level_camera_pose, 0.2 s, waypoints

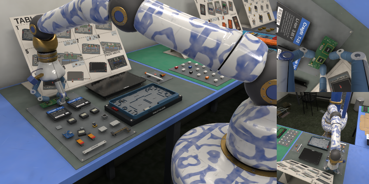R -289 415 765, -1 100 0, -69 0 72, 38, tips 0 -30 132, 21 13 131, -22 13 131. Base. Camera 419, 0 45 89, 100 1 0
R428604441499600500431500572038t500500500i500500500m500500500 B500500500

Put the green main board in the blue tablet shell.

R428604441499600500431500572023t500503499i498498499m502498499
